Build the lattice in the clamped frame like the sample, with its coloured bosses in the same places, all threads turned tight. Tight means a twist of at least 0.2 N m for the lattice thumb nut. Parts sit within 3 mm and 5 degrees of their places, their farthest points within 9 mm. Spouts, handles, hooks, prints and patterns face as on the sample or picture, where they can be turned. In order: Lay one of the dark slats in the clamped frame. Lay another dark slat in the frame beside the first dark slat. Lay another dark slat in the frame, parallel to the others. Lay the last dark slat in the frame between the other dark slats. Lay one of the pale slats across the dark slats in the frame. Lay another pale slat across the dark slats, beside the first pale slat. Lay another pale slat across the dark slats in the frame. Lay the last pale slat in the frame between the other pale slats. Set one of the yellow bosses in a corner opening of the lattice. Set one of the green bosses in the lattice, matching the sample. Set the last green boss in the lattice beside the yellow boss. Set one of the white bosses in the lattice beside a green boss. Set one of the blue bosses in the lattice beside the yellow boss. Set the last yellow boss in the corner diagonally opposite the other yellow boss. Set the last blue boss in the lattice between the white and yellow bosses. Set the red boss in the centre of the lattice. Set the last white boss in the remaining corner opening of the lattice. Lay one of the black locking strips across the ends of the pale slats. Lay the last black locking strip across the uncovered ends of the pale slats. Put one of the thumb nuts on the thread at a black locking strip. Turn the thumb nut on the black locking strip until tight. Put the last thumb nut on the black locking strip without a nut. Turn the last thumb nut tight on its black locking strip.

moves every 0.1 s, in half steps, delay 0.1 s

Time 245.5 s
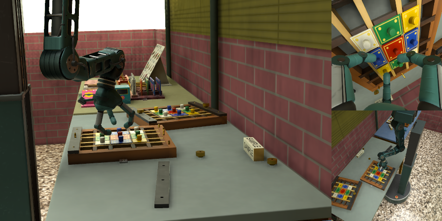C511 R460592644517593533560464571054t500465641i530518640m469518640e425529582

R555520443496464499500
R552518436494462501500
R549514430493464500500
R547512426490464501500
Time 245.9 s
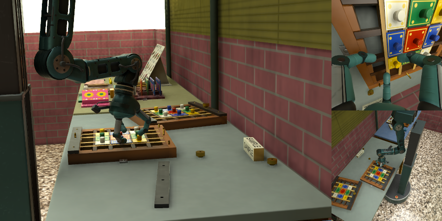C511 R471596630507594534539467586054t500465641i530518640m469518640e421529587

R545510422488464499500
R543508418488464499500
R540508414487464498500
R539506413485466497500
